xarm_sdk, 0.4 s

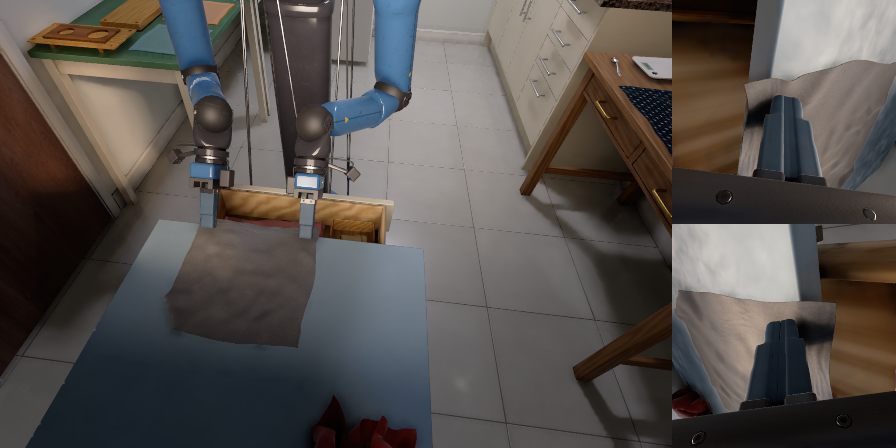R 422 -112 136, 67 0 -74, -74 -1 -67, 0. L 423 98 135, 67 1 -75, 75 0 67, 0. Base. Camera 892 199 727, -65 -5 -76, -11 99 3
right.set_servo_cartesian([422.3, -112.3, 135.7, -137.9, -0.1, -89.6])
right.set_gripper_position(0)
left.set_servo_cartesian([422.5, 97.8, 135.3, 138.3, -0.2, 90.3])
left.set_gripper_position(0)
base.move(0.0, 0.0, 0.0)

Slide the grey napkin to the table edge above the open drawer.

right.set_servo_cartesian([418.9, -112.8, 135.0, -138.2, 0.1, -89.6])
right.set_gripper_position(43)
left.set_servo_cartesian([418.8, 98.3, 133.6, 138.7, -0.1, 90.3])
